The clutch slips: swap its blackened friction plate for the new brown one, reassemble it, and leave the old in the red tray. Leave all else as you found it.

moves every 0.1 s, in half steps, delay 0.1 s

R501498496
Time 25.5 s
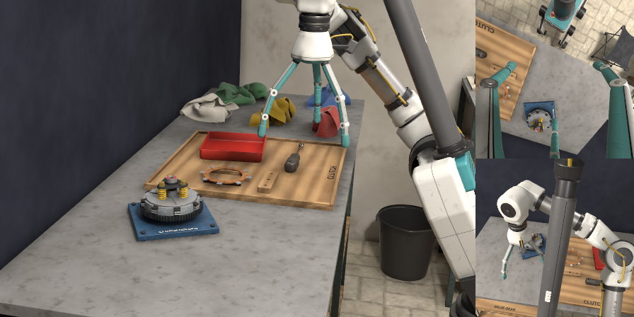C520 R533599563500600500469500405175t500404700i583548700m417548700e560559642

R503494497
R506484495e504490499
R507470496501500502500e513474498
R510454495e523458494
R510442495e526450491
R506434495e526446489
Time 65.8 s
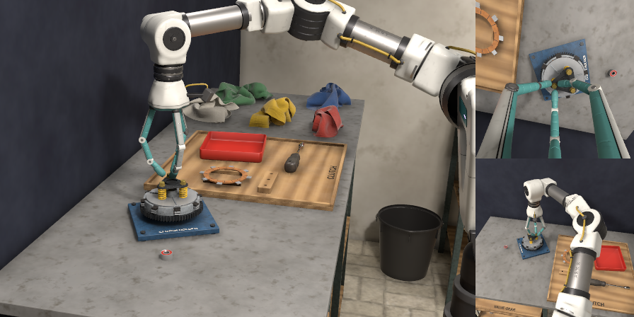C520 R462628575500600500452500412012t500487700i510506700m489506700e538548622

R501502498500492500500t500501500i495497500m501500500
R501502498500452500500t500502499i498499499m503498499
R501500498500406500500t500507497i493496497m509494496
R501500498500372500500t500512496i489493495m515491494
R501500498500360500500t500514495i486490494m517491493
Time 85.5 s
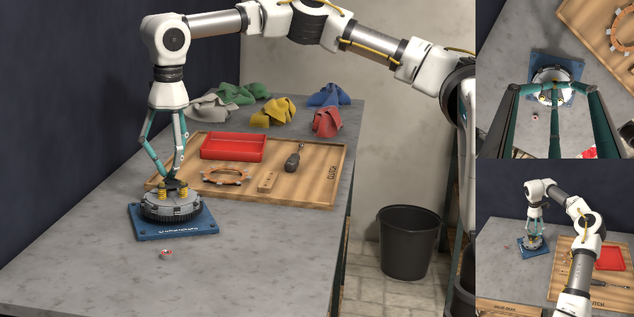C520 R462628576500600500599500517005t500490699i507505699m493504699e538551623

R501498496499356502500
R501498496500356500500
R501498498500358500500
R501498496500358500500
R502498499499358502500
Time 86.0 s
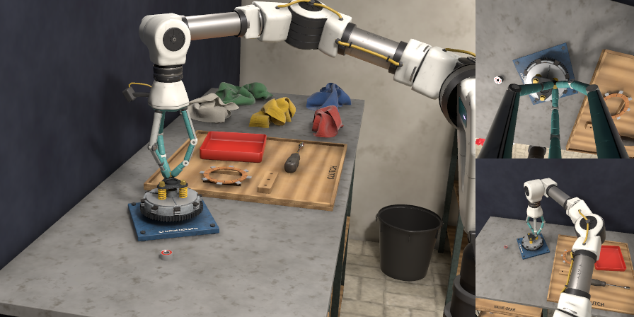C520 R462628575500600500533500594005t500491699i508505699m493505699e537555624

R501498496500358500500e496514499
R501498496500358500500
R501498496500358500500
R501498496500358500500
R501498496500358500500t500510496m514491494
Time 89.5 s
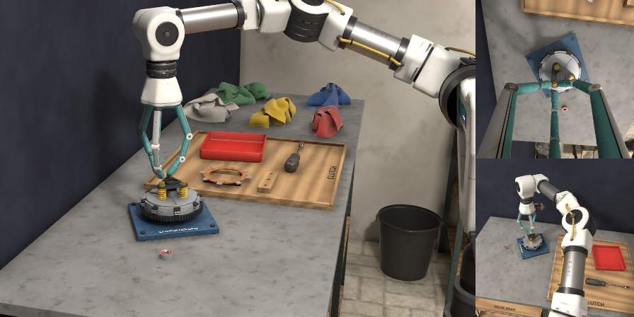C520 R459624565500600500564500423015t500486699i512507699m488507699e535547612

R500496494500650500500
R502498494500650500500
R503504497500650500500
R502510499500644500500
R502510499500616500500
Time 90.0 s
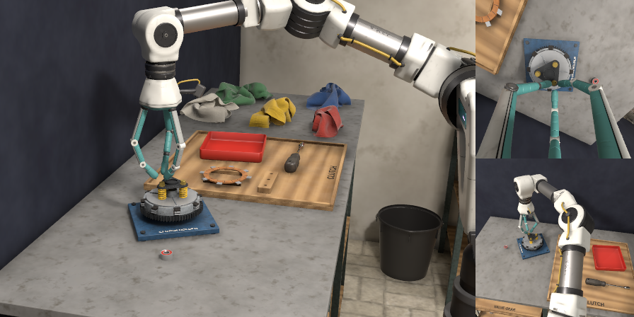C520 R459625564500600500460500408015t500486699i512507699m488507699e536544611

R502508499500582500500
R501506496500556500500e499496489
R502506499500546500500
R502506499500544500500
R504508495500544500500e499494487
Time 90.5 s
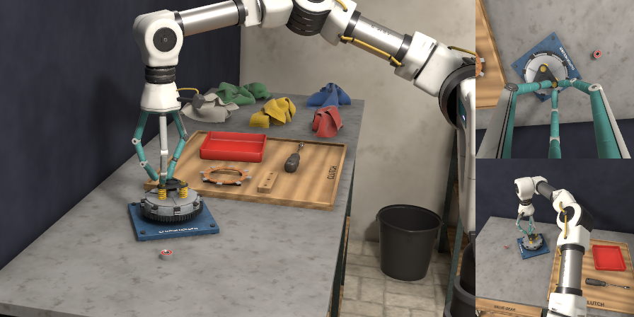C520 R459627565500600500421500438015t500486699i512507699m488507699e536543609

R503506497500540500500e504474470
R501502498502526501500
hold
Re497498489
hold
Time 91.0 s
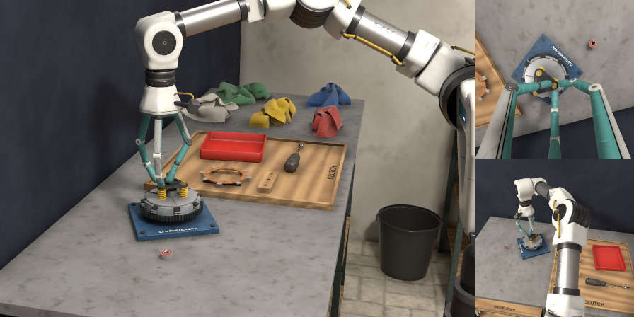C520 R459628564500600500411500454015t500486699i512507699m488507699e538538605

hold
hold
R503500497t500503500i497498500m503498500
R502502499i496498500m504498500
Rt500504500i496498500m504498500
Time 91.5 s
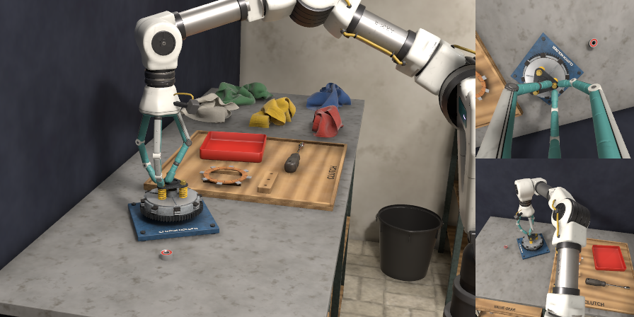C520 R459628565500600500411500454009t500489699i509506699m490505700e538538605

R502500499500492500500t500504500i496498500m501500500
R503500497500452500500i496497500m499500500e486540525
R501500496500404500500t500504501i500499500
R501500498500370500500t500502499i496497498m508496497e483560539
R500498500500356500500t500505497i493496496m514494495
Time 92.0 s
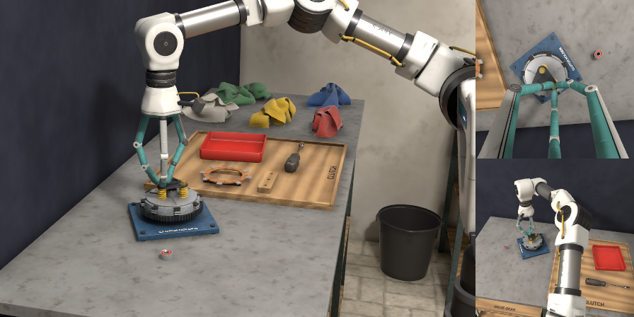C520 R459628564500600500440500420007t500491700i507504699m489505700e536543609

R500500500500352500500m512494496
R500502500500352500500t500505498i493496497
R502502499500352500500t500505499i492495497m508495497
R502504499502352501500t500506499i491495497m509495497
R502504499502350501500t500507498i489494496m510494496
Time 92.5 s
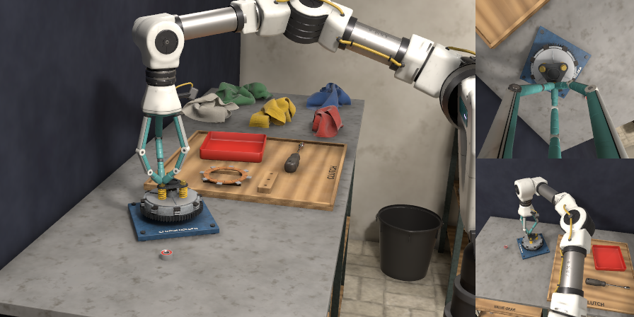C520 R459628564500600500543500410000t500494698i505503698m495503698e535549613

R501504498502350501500t500508497i488493495m512493495
R501504498500350500500t500509497i487492495m513493495
R501504498500352500500
R501504498500352500500
R501504496500352500500
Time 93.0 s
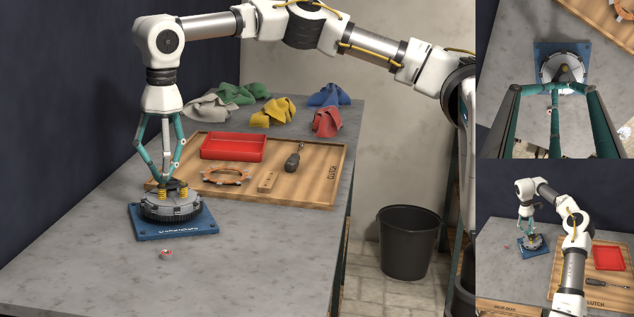C520 R459628565500600500600500497000t500494698i505503698m496503698e534553614

R501504496502350501500e494512498
R501504496500350500500
R501504496500350500500
R501504496500350500500
R502504494500350500500
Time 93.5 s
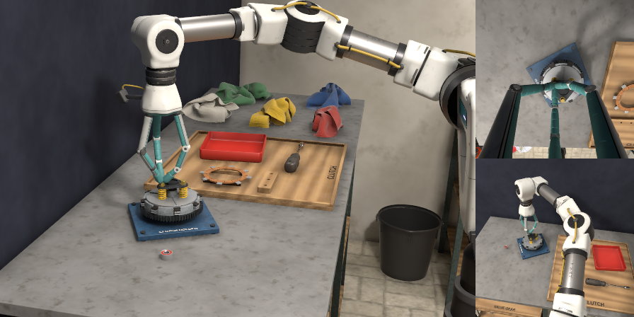C520 R459627565500600500548500588000t500495698i505503698m496503698e533555615

R502504494500350500500
R502506494500352500500
R502506494500352500500m512492494
R502506494500350500500e496512499
R502506494500350500500
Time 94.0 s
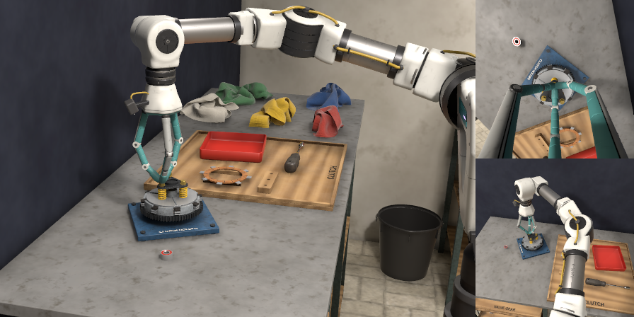C520 R459627565500600500443500582000t500495698i505503698m495503698e533558615

R504506495500350500500i487492494
R504506495501350498500
R504506495501350498500
R504506495501358498500
R504506495500400500500
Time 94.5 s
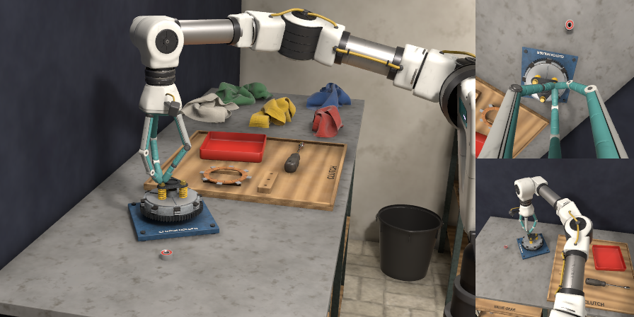C520 R459627565500600500401500487000t500495698i504503698m495503698e532560615

hold
R503506497500482500500
hold
hold
Rt500500501i498499500m502499500
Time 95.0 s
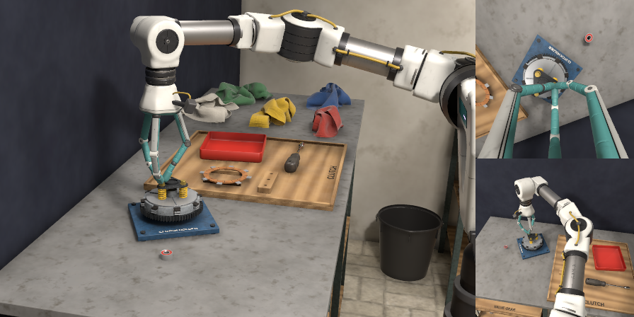C520 R459627565500600500407499465000t500495698i505503698m495503698e532560616

R503504497t500502500i496497499m504497499
R503502497t500499500i498499499m502499499
R503498497501508498500t500495500i503501500m497501500
R503496497501548498500t500492501i507504501m493503501
R503492497500594500500t500492501i507504501m492504501
R503490497502628501500t500496501m495503501e502488494
R503492497502640501500e502488494
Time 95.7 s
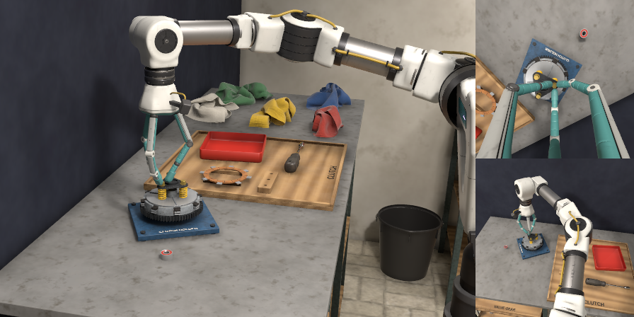C520 R459627564500600500400500497015t500486699i512507699m488507699e533559615

R503496497500644500500e501490496
R502498499500644500500
R502498499500644500500
R502498499500644500500
R501498496500644500500
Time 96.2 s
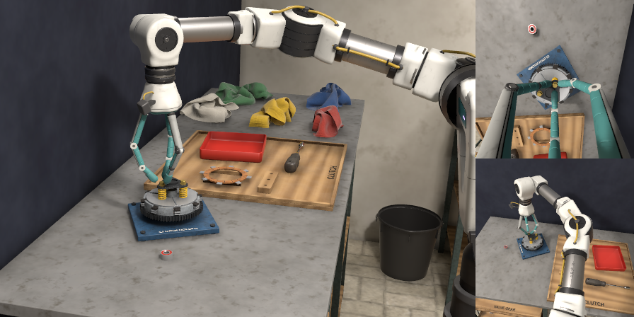C520 R459627565500600500448500586016t500485700i513507699m487507699e533557615

R501498498500644500500e502488494
R502498499500644500500
R503498497502644501500
R503498497502644501500
R501498496500644500500
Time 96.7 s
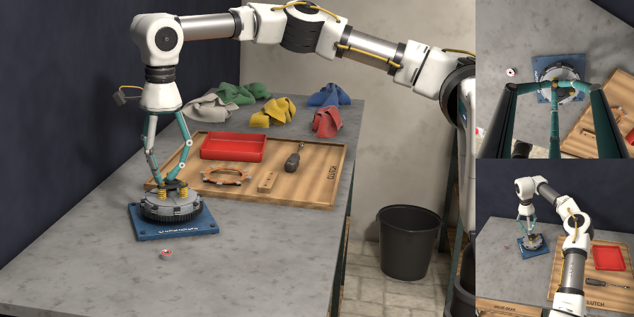C520 R459627565500600500550500586016t500485700i513507699m487507699e534554614

R501498498500644500500
R502498499500644500500
R502498499500644500500
R503498497500644500500
R503498497502644501500
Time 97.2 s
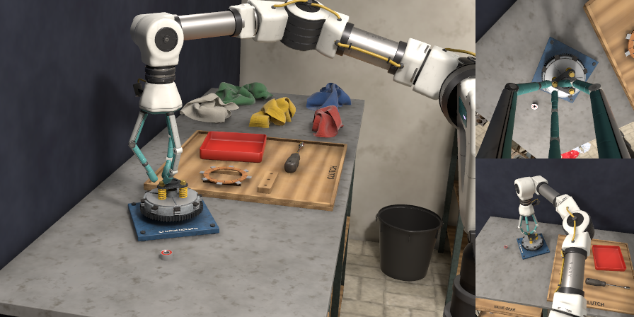C520 R459627564500600499600500498016t500485700i513507699m487507699e534552614

R502498499502644501500
R501498498500644500500
R502498499500644500500
R502498499500644500500e503484488
R503498497500644500500
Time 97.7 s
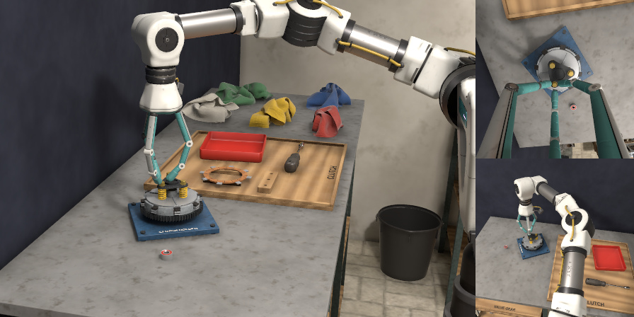C520 R459627565500600500546500411016t500485700i513507699m487507699e535549613

R501502496500644500500
R501508496500636500500
R501508498500596500500
R502502499500550500500
hold
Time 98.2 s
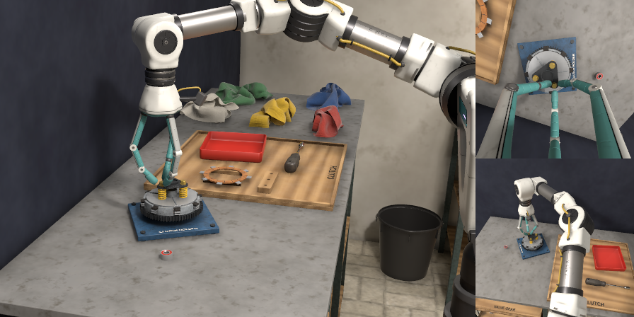C520 R459628564500600500457500410016t500485700i513507699m487507699e535546611

R502498499
hold
Rt500503500i498499500m502499500
R503500497t500505500i496498500m504498500
Rt500505500i496498500m504498500
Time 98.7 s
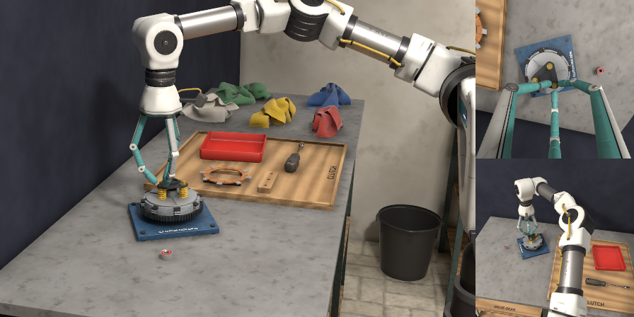C520 R459628564500600500454500411014t500487700i512507699m488507699e535547611

Rt500505500i496498500m504498500
R501502496500492500500t500499500i496498500m504498500
R501502496500452500500t500499500i496497500m500499500
R501502496500408500500t500504499i498498499m503498499
R502502499500372500500t500510497i493496497m509495496e496514505
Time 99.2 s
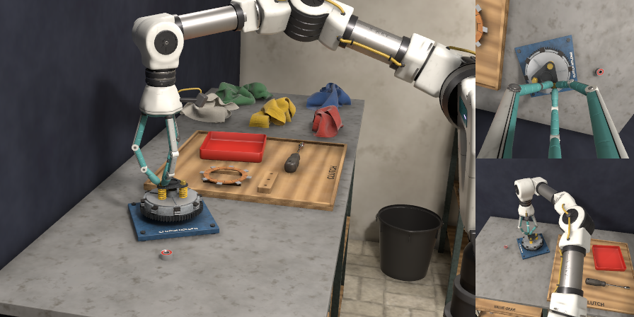C520 R459628564500600500467500406007t500489700i507504700m491505700e535547612

R500502500500360500500t500510497
R501502498500356500500
R501502496500354500500t500507498i494495497
R501504496500354500500i493495497m507497498
R501504496500354500500t500506498i492494496m508496497
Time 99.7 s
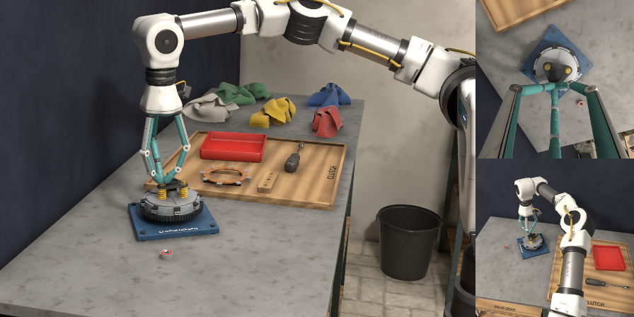C520 R459628565500600500563500423000t500494698i505504699m495503698e534550613

R501504496502354501500t500507498i491494496m509495497
R501504496500354500500t500508497i489493495m510494496
R501504496500354500500t500509497i488492495m512493495
R501504496500354500500t500510496i487492494e497514503
R501506496500354500500
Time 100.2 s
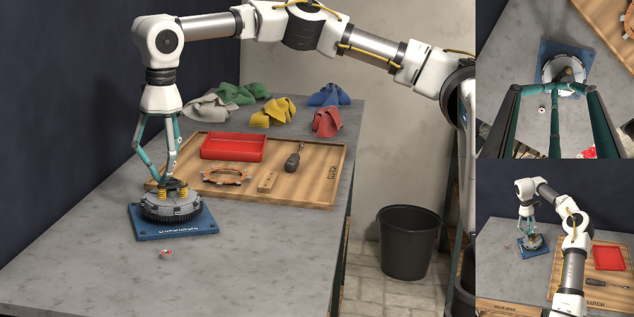C520 R459627565500600500598500518000t500495698i505504698m495503698e534553614

R501506496500354500500
R501506496500354500500
R501506496500354500500
R501506496500356500500
R501506496500356500500
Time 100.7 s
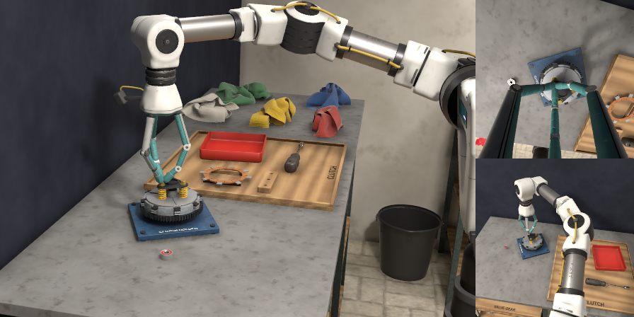C520 R459627565500600500531500595000t500495698i505504698m495503698e533556615

R501506496500354500500
R501506496500354500500
R501506496500354500500e496514501
R502506494501354498500
R502506494501354498500
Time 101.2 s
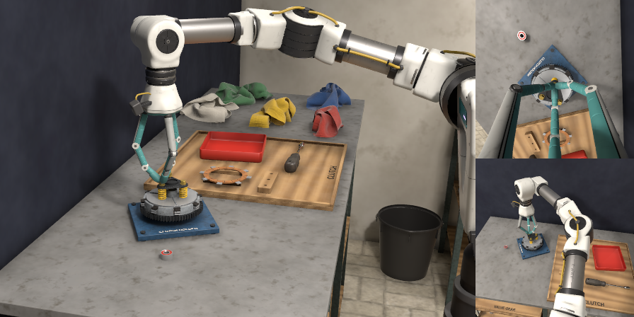C520 R459627565500600500432500574000t500495698i505504698m495503698e533558615

R504506495501354498500
R503506497500354500500
R503506497500362500500
R503506497500402500500
R503506497501448498500
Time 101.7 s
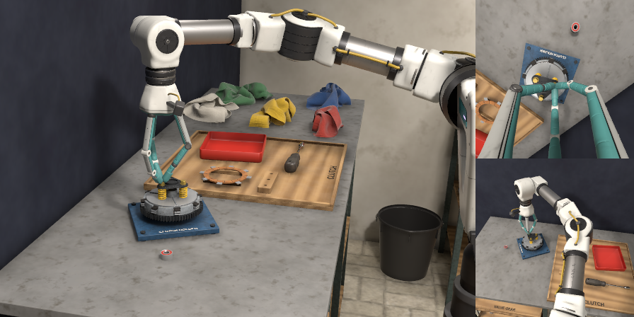C520 R459627565500600500402500479000t500495698i505504698m495503698e532560616

hold
hold
R503506497500498500500
hold
hold
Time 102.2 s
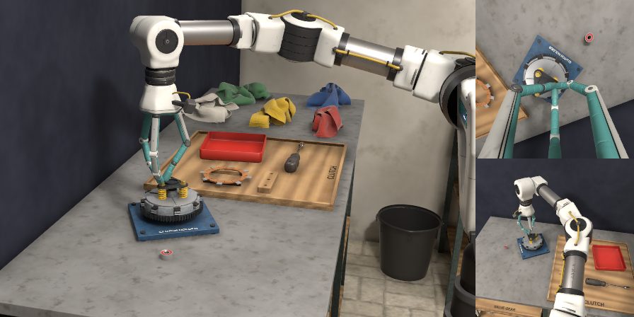C520 R459627565500600500406500465000t500495698i505504698m495503698e532560616

R503502497t500509497
R503498497501508498500t500505498i492494496m508495496
R503494497501546498500t500497500i501499499m499500499
R503490497500592500500t500491501i507503501m493503501e501490496
R503490497500626500500t500491502m493504502e503488497
